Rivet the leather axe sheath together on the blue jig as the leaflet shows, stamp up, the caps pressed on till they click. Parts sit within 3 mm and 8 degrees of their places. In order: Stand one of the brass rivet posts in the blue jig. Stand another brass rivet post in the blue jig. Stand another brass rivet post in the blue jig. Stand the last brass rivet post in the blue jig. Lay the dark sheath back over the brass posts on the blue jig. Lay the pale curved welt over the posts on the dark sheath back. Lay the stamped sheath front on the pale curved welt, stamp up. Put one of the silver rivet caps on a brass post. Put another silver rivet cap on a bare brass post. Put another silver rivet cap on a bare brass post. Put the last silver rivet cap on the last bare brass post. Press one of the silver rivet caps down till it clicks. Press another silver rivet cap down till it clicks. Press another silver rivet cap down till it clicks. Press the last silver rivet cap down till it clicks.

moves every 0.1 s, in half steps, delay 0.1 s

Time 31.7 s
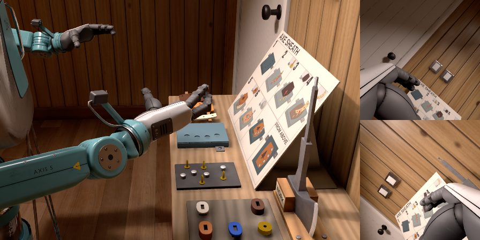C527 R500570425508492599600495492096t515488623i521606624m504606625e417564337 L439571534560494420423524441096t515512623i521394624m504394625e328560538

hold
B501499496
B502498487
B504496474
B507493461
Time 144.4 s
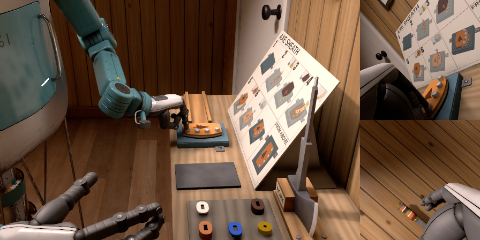C527 R484570343565491575575495434096t515488623i521606624m504606625e365563322 L504620483540589523431546444000t521456580i516447626m506456574e443570524

L507478507i501506498
L503474503i500504498
L500482500i500499500
hold
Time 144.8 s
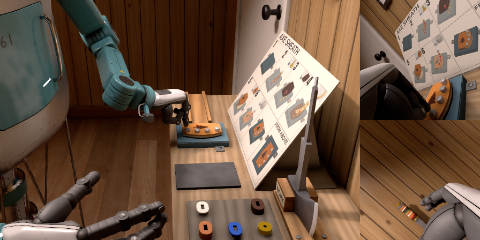C527 R484570343565491575575495434096t515488623i521606624m504606625e365564322 L505617485538590523429544444000t521456580i518455623m506456574e444568526

Li499496502
hold
L504500498i499498501e510498501
L513500498i500499500
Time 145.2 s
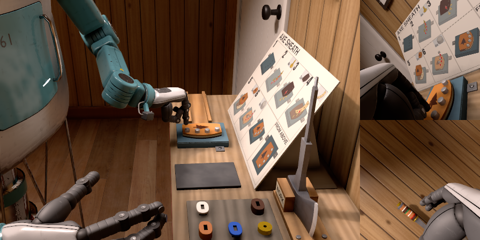C527 R484570343565492575575495434096t515488623i521606624m504606625e365563322 L505616485537590523429543444000t521456580i517453624m506456574e444568526

L522500496
L534502493
L532506492
L521512495i500498501
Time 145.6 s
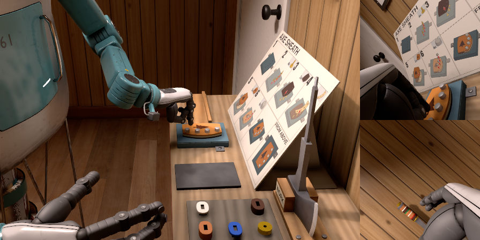C527 R484570343565492575575495434096t515488623i521606624m504606625e365564322 L511617483538590523429544444000t521456580i518455624m506456574e448569524

L507518498
L499520499
L493522499
L493524499i499499500
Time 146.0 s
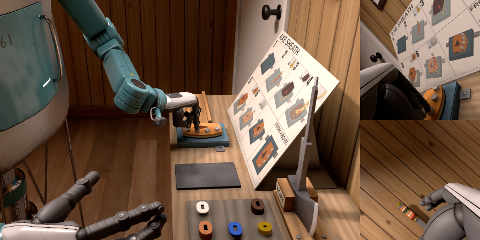C527 R484570343565492575575495434096t515488623i521606624m504606625e365564322 L512620483538590523430544444000t521456580i518453624m506456574e447570523

L493530499
L492534500
L492536503i500502499
L492534503i500503499
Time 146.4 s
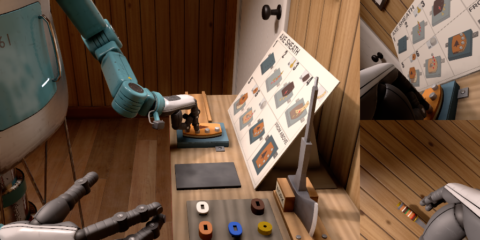C527 R484570343565491575575495434096t515488623i521606624m504606625e365564322 L512620482540589523431546444000t521456580i517449625m506456574e447570522

L496526504
L500512506i501504499
L505496507i501505498
L505480507e510486512
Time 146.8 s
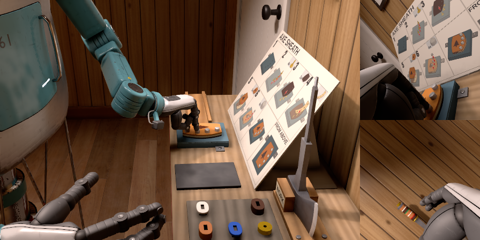C527 R484570343565491575575495434096t515488623i521606624m504606625e365564322 L512620482539589523430545444000t521456580i517450625m506456574e447570522

L503474503i500504499
L501482501i500499500
Li500498501
Li500499500
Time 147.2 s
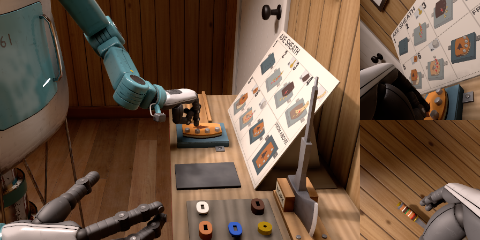C527 R484570343565492575575495434096t515488623i521606624m504606625e365563322 L512616483537590523429543444000t521456580i518454624m506456574e448568524

Li500501500
L504500498i500501500
L511500500
L521500501i500499500
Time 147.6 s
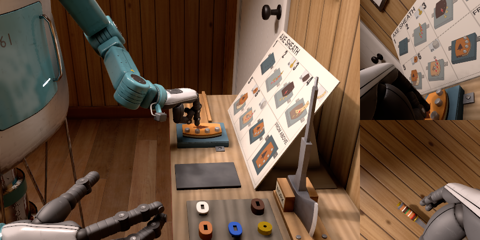C527 R484570343565492575575495434096t515488623i521606624m504606625e365563322 L513616483537590523429543444000t521456580i517453624m506456574e448568524

L533502500
L530506500
L518512498
L506518500i500498501
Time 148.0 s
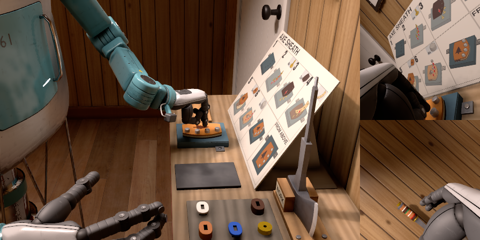C527 R484570343565492575575495434096t515488623i521606624m504606625e365563322 L519617483537590523429543444000t521456580i518455624m506456574e451569522

L499522499
L496522499
L493524499i499499500
L493530499
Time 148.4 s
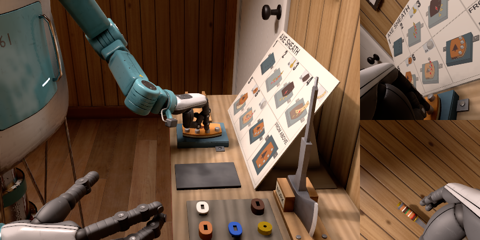C527 R484570343565491575575495434096t515488623i521606624m504606625e365563322 L519620483539589523430545444000t521456580i517451625m506456574e450570521

L492534500i499500500
L492534500i500499500
L494534503
L499526507i500503499
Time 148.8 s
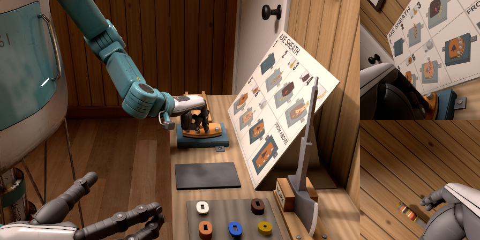C527 R484570343565491575575495434096t515488623i521606624m504606625e365563322 L518620482540589523431546444000t521456580i516448626m506456574e449571520

L503512508i500504499
L506496508i500504499e510490512
L505480507499500504500i501504499
L504474504i501504499
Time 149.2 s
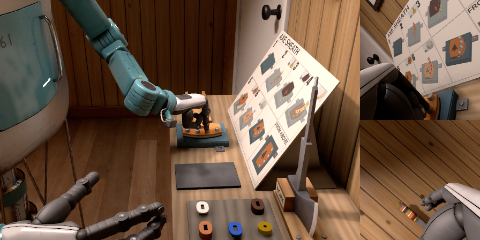C527 R484570343565492575575495434096t515488623i521606624m504606625e365564322 L519619483538590523430544444000t521456580i517452625m506456574e450570521

L501482501i500501500
Li500499500
hold
L500500500
L504500501
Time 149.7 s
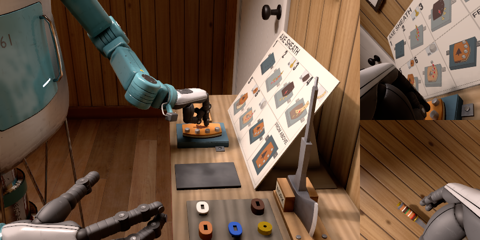C527 R484570343565492575575495434096t515488623i521606624m504606625e365564322 L519616483538590522429543444000t521456580i518454624m506456574e451568522

L511500502i499498501
L521500506
L534502510
L533506511
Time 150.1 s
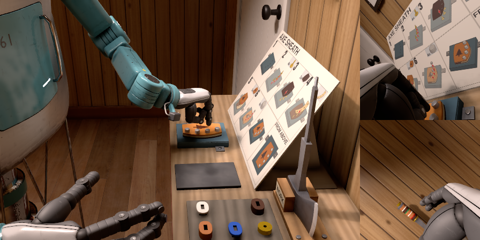C527 R484570343565492575575495434096t515488623i521606624m504606625e365564322 L522616484538590522429543444000t521456580i517453624m506456574e453568522

L519512506
L504516501
L499520499
L496524499
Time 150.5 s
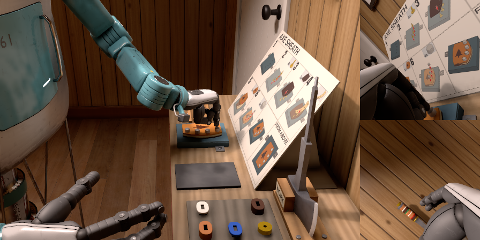C527 R484570343565492575575495434096t515488623i521606624m504606625e365564322 L526619485538590522429543444000t521456580i517453624m506456574e453568521

L494524500
L493528499
L493534499
L492536500
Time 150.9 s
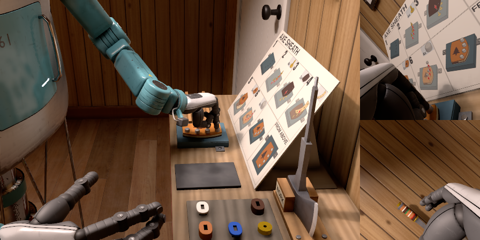C527 R484570343565491575575495434096t515488623i521606624m504606625e365564322 L526620485539589522430545444000t521456580i517450625m506456574e453569520

Li501504499
L500526506
L505512507i501507498
L506496508i501508498e510488509
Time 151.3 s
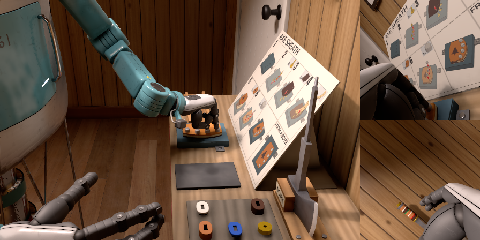C527 R484570343565491575575495434096t515488623i521606624m504606625e365564322 L525620484540589523431545444000t521456580i517448626m506456574e452569520

L506480505i501508497
L504474504
Li500501500
L500494500i500498501
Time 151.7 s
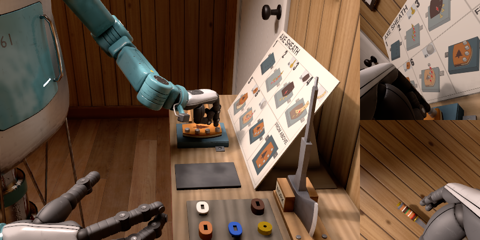C527 R484570343565492575575495434096t515488623i521606624m504606625e365564322 L526617485538590522429544444000t521456580i518456623m506456574e454567522

Li499497501
Li499497501
L500494500
L500484500
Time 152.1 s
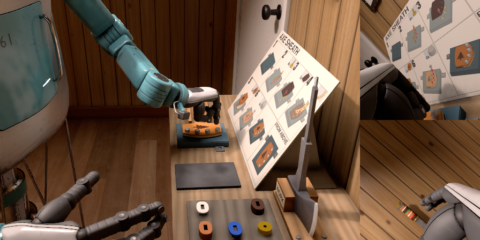C527 R484570343565492575575495434096t515488623i521606624m504606625e365563322 L526616485538590522429543444000t521456580i517453624m506456574e454567522

L490468505494502500500
L471454514483504501500
L454452523470506500500
L446460529456506500500
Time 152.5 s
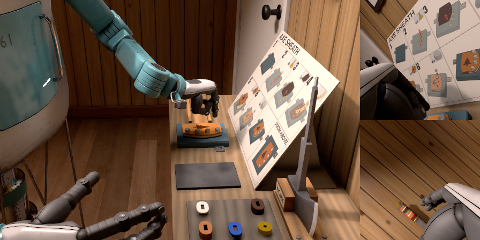C527 R484570343565491575575495434096t515488623i521606624m504606625e365563322 L522609487538592514428538442000t521456580i517452625m506456574e450561532

L445466531449508499500e462398598
L446470529446510499500e473368595
L447472528448510501500
L447472525453508501500
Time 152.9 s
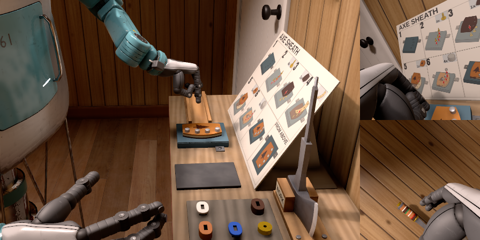C527 R484570343565491575575495434096t515488623i521606624m504606625e365564322 L512602491538591482425519437000t521456580i517452625m506456574e445543547

L454476520463506502500
L465484514476504502500
L479490511487502502500
hold
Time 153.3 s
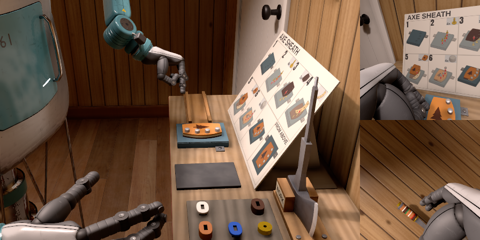C527 R484570343565491575575495434096t515488623i521606624m504606625e365564322 L502597494536583457422501438000t521456580i517452625m506456574e448515554

hold
L500500500
hold
Lt500500502i500497501m500500501
Lt499502518i499483504m500499512
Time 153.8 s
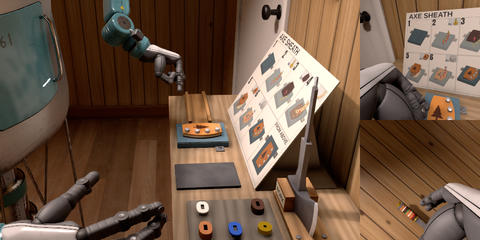C527 R484570343565491575575495434096t515488623i521606624m504606625e365564322 L501596495535582455421500438000t521456580i517452625m506456574e450512554

Lt497519539i500463504m498486535
Lt496542540i503452499m498463546
Lt496552524i505460495m498443536
Lm500451516
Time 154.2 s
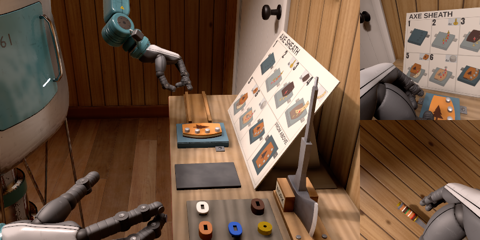C527 R484570343565492575575495434096t515488623i521606624m504606625e365564322 L501596495535582455421500438062t517492625i519406627m504423623e450512554

Lt499519499
Lt499508499m500489500
Lm500496500
hold
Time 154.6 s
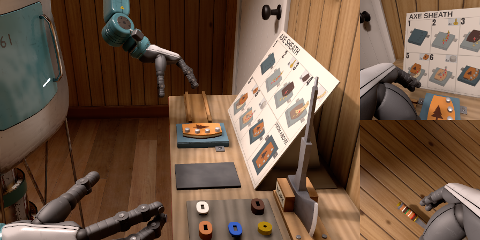C527 R484570343565492575575495434096t515488623i521606624m504606625e365564322 L501596495535582455421500438096t515512623i521399626m504395626e449512554

hold
hold
hold
hold
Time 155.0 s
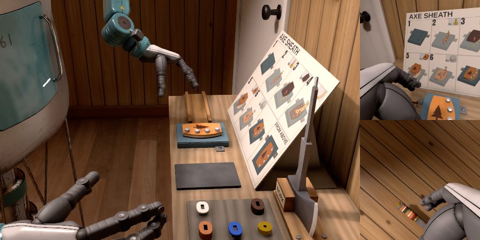C527 R484570343565492575575495434096t515488623i521606624m504606625e365564322 L501596495535582455421500438096t515512623i521399626m504394626e449512554

hold
hold
hold
hold
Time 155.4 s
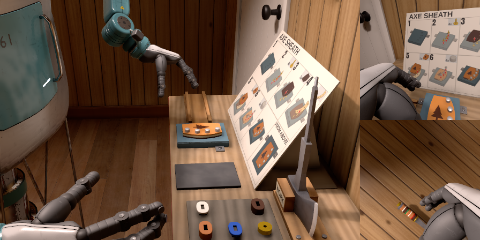C527 R484570343565492575575495434096t515488623i521606624m504606625e365564322 L501596495535582455421500438096t515512623i521399626m504394626e449512554

done
